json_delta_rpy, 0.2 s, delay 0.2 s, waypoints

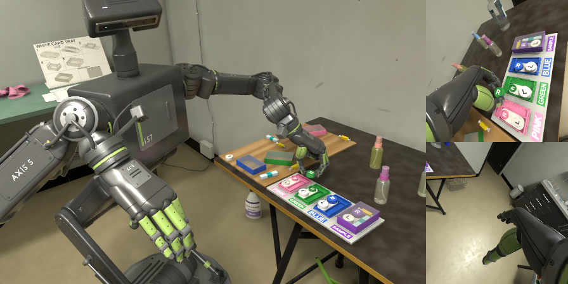R 381 -328 248, 0 0 -100, 100 0 0, 96, tips 15 -12 123, 21 106 124, 4 106 125, -13 107 122, -28 104 102. L 459 247 66, -1 0 -100, -94 -34 1, 21, tips 15 -29 124, 24 -65 125, 6 -66 125, -10 -43 56, -22 -42 50. Base. Camera 709 -628 620, -51 74 -44, 84 53 -8

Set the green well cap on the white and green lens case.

{"right": {"position": {"x": -0.1, "y": -0.3, "z": -0.2}, "rotation": {"roll": 0.0, "pitch": -0.1, "yaw": 0.0}}, "left": {"position": {"x": 11.5, "y": -22.8, "z": -14.0}, "rotation": {"roll": 0.0, "pitch": 0.1, "yaw": 4.7}, "grip": 0.07, "thumb": {"thumb_x": 1.0, "thumb_y": -9.5, "thumb_z": -2.5}, "index": {"index_x": 0.0, "index_y": 4.0, "index_z": -1.0}, "middle": {"middle_x": 0.0, "middle_y": 6.8, "middle_z": -2.3}, "ring": {"ring_x": -0.1, "ring_y": -0.3, "ring_z": -0.1}, "little": {"little_x": 0.8, "little_y": 0.8, "little_z": 0.8}}, "base": {"forward": 0.4, "left": 0.0, "turn_left": 0.0}}
